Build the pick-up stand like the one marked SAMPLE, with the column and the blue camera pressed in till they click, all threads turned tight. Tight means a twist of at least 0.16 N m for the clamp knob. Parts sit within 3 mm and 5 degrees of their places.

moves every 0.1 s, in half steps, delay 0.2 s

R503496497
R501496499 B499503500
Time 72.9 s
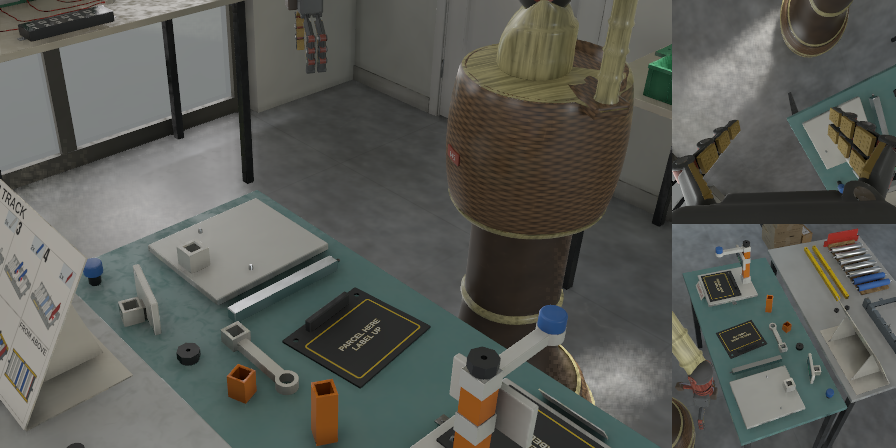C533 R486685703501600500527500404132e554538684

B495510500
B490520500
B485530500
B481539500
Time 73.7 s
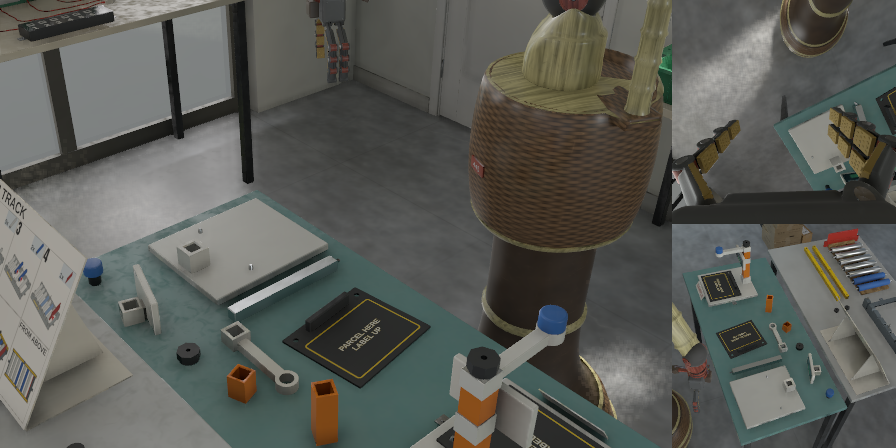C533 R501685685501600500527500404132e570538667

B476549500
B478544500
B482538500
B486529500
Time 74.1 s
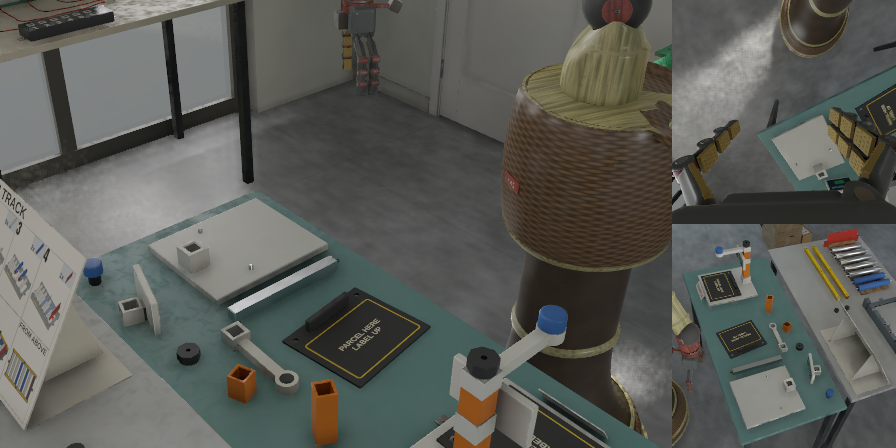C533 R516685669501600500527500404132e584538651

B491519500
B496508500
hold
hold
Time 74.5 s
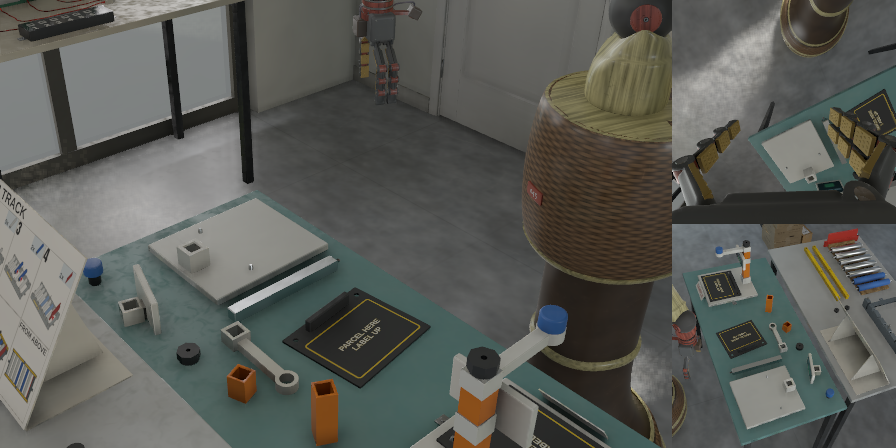C533 R522685661501600500527500404132e590539644

hold
hold
R507494496
hold
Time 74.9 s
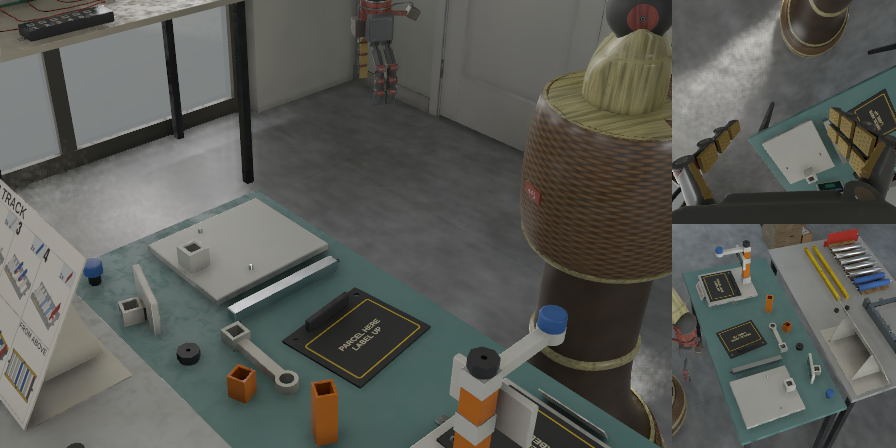C533 R522685663501600500527499404132e590538644

hold
hold
R499496484500500500460
R496498466500500500460
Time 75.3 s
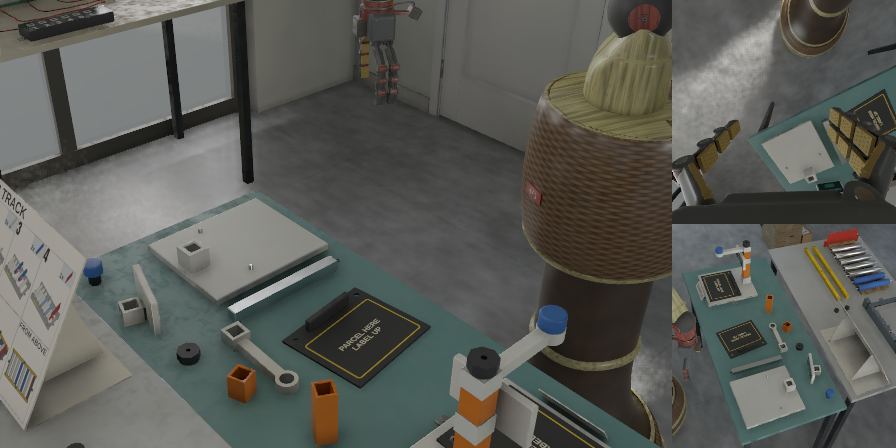C533 R522685662501600500527500404132e590538644

R490512439500496500460
R484530420500494500500
R480544407500488500500
R479550403499486501460
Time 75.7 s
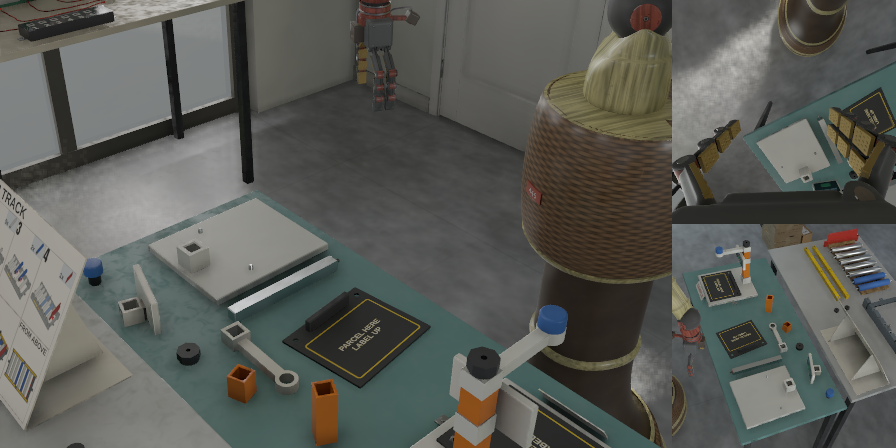C533 R520688652501600500529500404126e587540639

R482552403499482501460
R482554403499482501460
R481554404497480503460
R481554404497480503460
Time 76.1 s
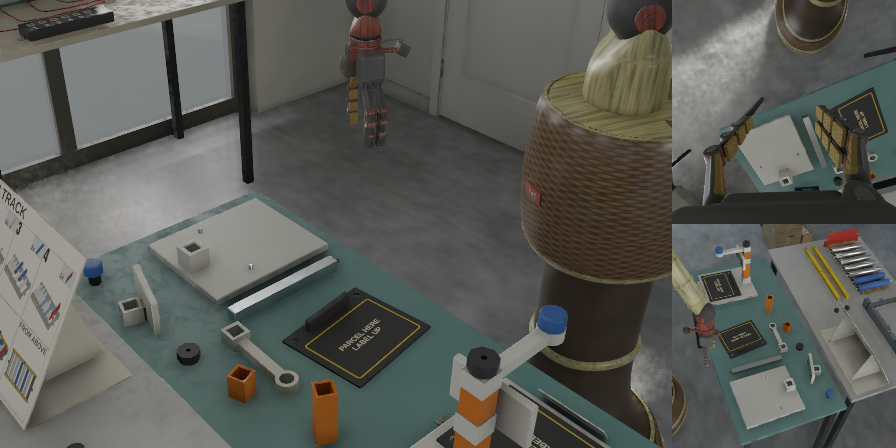C533 R515699633502600501540500408091e579546631

R481554404499480501466
R481554404499480501500
R482556406499480501500
R482554406499480501500
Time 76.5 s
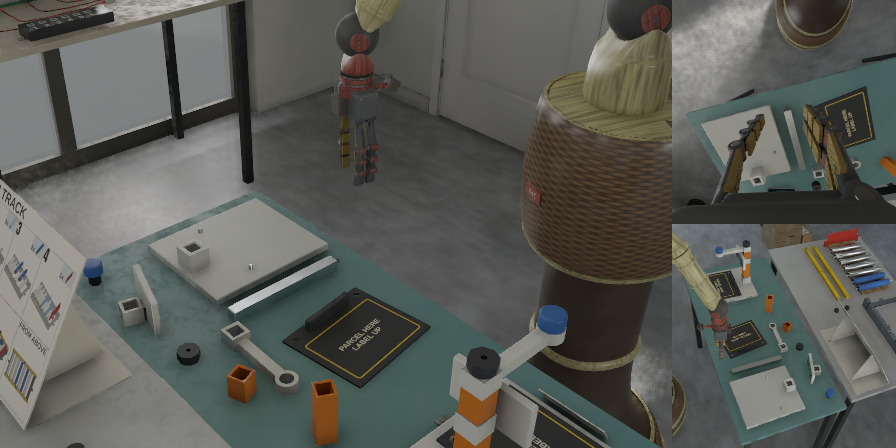C533 R510710614501600501552500414055e570555620

R481554404499480501500
R479554406497480503500
R480556407497480503500
R479556408499480501500
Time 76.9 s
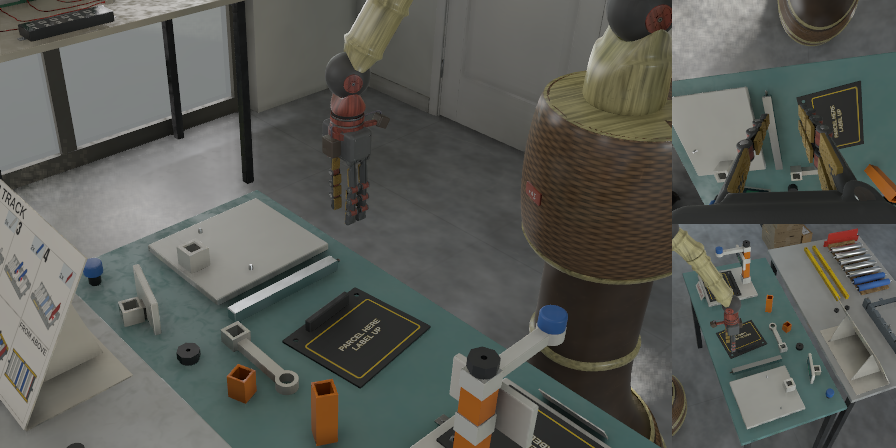C533 R505721594501600501563500422048e563566609

R480558410499480501500
R482562414499482501500
R484564426499484501500
R484562441499488501500
